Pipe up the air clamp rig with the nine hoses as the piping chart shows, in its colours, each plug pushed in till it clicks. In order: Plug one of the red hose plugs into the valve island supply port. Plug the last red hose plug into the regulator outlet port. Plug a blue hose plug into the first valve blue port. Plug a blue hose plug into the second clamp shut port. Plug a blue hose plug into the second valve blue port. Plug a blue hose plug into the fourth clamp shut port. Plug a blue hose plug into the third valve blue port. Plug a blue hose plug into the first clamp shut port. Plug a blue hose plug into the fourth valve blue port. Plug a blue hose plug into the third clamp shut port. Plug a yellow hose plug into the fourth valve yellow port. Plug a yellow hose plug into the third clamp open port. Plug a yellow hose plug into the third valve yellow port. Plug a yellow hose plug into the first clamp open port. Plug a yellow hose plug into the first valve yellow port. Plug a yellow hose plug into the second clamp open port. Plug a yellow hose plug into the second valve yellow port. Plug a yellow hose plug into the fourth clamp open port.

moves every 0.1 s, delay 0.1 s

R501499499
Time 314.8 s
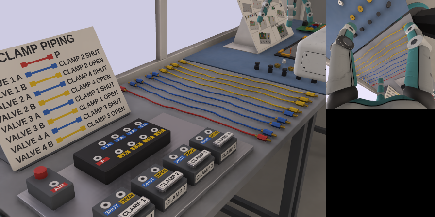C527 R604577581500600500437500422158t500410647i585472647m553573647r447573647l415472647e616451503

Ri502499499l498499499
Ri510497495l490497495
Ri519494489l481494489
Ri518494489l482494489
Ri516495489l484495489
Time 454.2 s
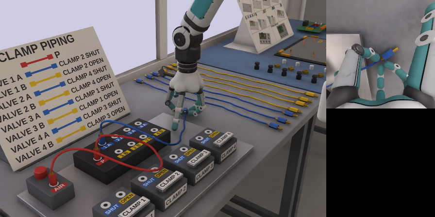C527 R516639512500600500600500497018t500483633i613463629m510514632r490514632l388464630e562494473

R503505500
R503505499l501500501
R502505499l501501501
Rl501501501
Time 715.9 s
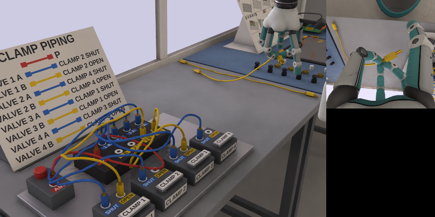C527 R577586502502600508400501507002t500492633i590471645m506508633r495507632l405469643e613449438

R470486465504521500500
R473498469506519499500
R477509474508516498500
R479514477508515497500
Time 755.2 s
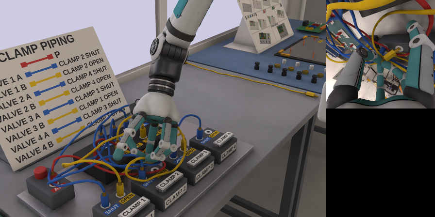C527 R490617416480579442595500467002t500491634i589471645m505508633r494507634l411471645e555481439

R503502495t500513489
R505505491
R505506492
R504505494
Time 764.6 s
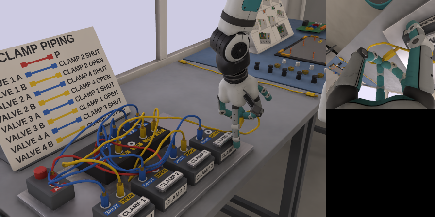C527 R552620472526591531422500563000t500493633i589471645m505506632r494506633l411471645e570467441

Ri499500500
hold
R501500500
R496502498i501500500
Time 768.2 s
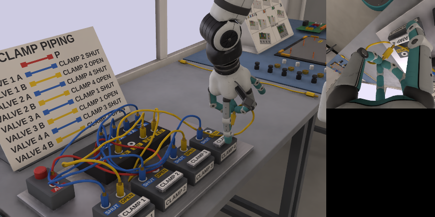C527 R545607463525591532422499562001t500492634i588471645m504507633r493507634l411471645e577460433

R502482501i501500500
R502488501
R501491501
R501494501
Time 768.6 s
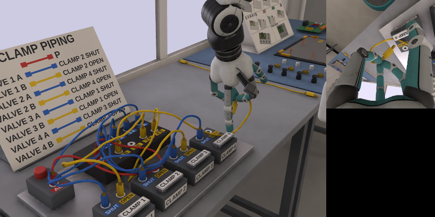C527 R545601463525591532422500562002t500492634i589471645m504507633r493507634l411471645e582457432

hold
Rt500508494m497494495r506494494
Rt500509493m496493494r507493493
Rt500510492m496493493r508492492
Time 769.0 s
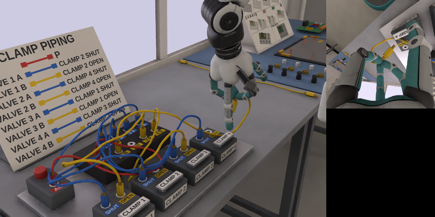C527 R545601464525591532422500562001t500492634i589471645m504507633r493507634l411471645e582457432

Rt500511491m495492492r508491491
R501494500t500512489m494491491r509490490
R499484502499498500500
R496471503498494501500
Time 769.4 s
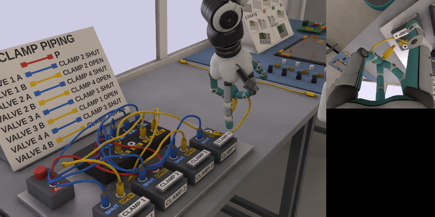C527 R544598464525592532421500561001t500493634i589471645m504507633r493507634l411471645e585456431

R493458504497491502500
R489452502497487501500
R483452496499480500500
R477458489501475500500
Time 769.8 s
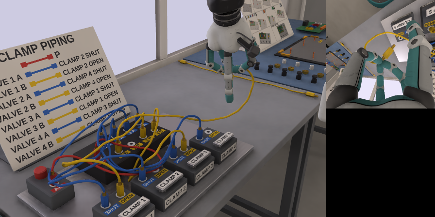C527 R539578464516593533410500543001t500493634i589471645m504507633r493507634l411471645e601450428

R474467484502472500500
R473475481502470499500
R473481479503470499500
R472484478504470500500
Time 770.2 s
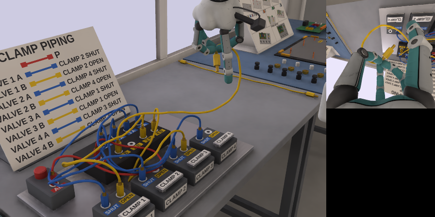C527 R526566456500592540400501499001t500493633i589471645m504507633r493507634l411471645e608449424

R470487476504470501500
R468493475505470502500
R465499473506470503500
R462504472506471504500
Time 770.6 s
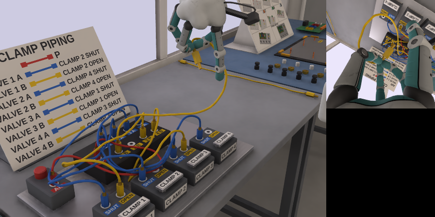C527 R510563444479588543411501454001t500493633i589471645m504507633r493507634l411471645e607449422

R460509472506472505500
R461516473506474506500
R464523475505476506500
R471530480503480505500
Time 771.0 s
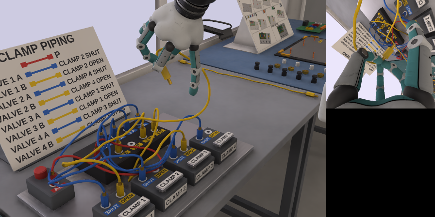C527 R492570431456582538436501423001t500493633i589471645m504507633r493507634l411471645e596452419

R481538487501487504500
R491542493500493503500
R498542497500497502500
R501537500
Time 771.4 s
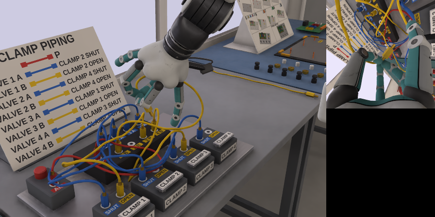C527 R486588427449579533447501415001t500493633i589471645m504507633r493507634l411471645e581458416

R502528501
R502518501t500510491m495492492r508491491
R502511501t500507494i499500500m497494495r507493494
R502506501t500506495m498495496r506495495
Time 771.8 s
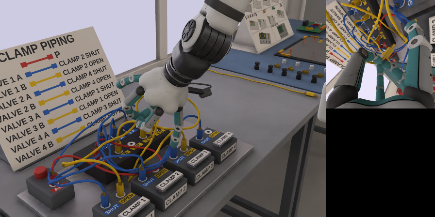C527 R486597427448579533447500415001t500493633i589471646m504507633r493507634l411471645e574462415

hold
Ri501500500
hold
hold
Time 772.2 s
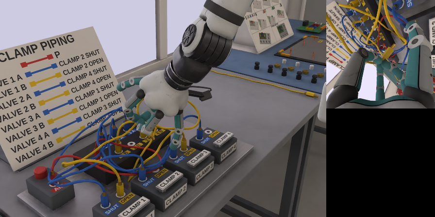C527 R486598427448579533447500415001t500493633i589471645m504507633r493507634l411471645e573463415

hold
hold
R502501499501496502500
R503504497502491504500
R504506496502490505500
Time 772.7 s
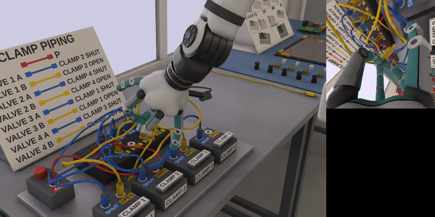C527 R486599427445578531451500413001t500493633i589471646m504507633r493507634l411471645e573463415

R505507497502491506500
R505511498503495506500
R504514498502498505500
R502517500502499504500
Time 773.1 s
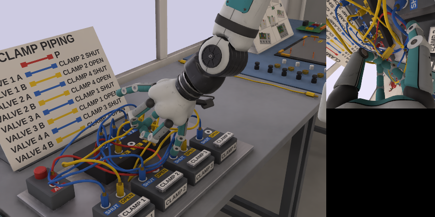C527 R487603425436572528460500408001t500493633i589471646m504507633r493507634l411471645e569466414

R500517502501500503500
R499516502
R499515502
R500511502
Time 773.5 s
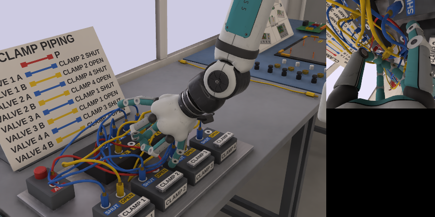C527 R487611426434569529460500408001t500493633i589471646m504507633r493507634l411471645e562472413

R501506501
R502502500
R502500500
hold
